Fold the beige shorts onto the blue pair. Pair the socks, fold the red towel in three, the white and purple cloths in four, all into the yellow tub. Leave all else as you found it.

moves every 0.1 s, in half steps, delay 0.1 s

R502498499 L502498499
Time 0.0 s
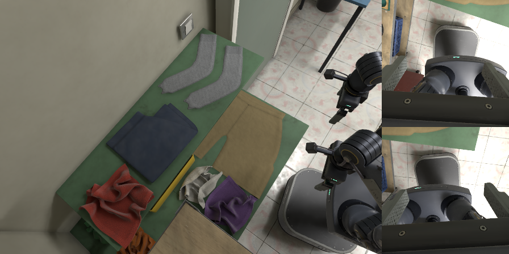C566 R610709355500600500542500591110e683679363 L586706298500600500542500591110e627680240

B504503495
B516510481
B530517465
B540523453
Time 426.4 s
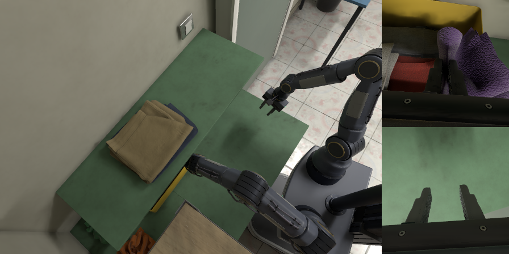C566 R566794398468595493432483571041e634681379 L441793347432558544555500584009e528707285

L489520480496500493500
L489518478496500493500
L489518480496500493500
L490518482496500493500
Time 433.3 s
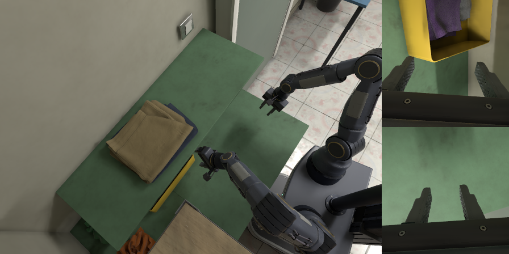C566 R566794398468595493432483571041e634681379 L479779334435569531452430553088e540685264

L548476480494496487500
L548472480493494485500
L546470481493494485500
L545468483493494485500
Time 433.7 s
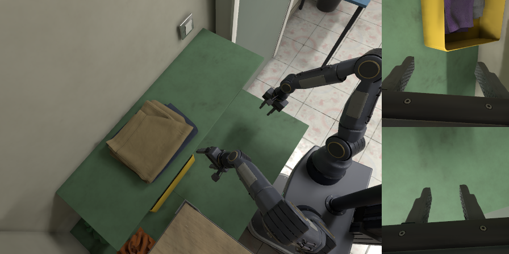C566 R566794398468595493432483571041e634681379 L490774330441576526443438554088e546681258

L541468484493494485500
L536464486493494485500
L532458489491494486500
L525464494492494490500
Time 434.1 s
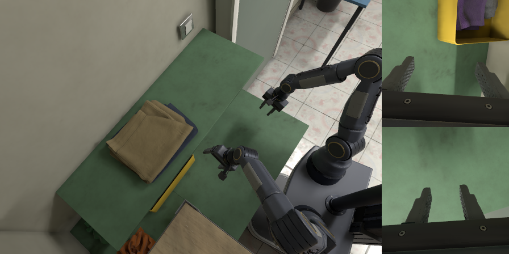C566 R566794398468595493432483571041e634681379 L498767327448584519435447555088e549678252

L520472496495496491500
hold
L503494497
L501498497
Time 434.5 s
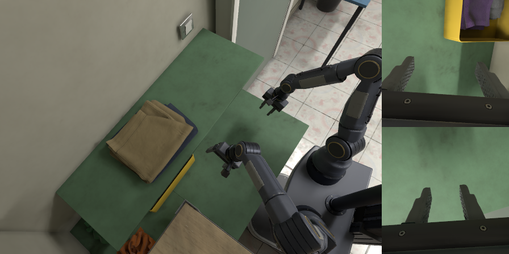C566 R566794398468595493432483571041e634681379 L502762327453587515431453555088e551677250

hold
hold
hold
L499500498
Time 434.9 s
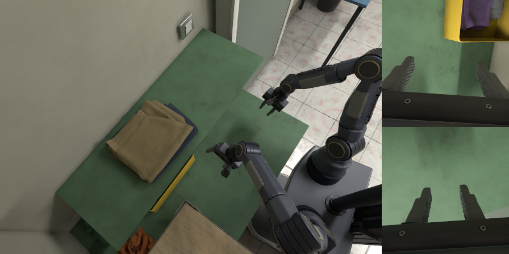C566 R566794398468595493432483571041e634681379 L502762327453587515431453555088e551677250

hold
hold
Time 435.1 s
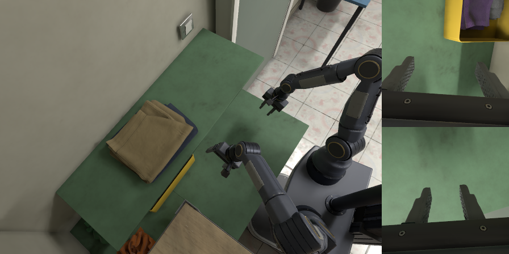C566 R566794398468595493432483571041e634681379 L501762327453587515431453555088e551677250

hold
hold
hold
hold
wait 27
done
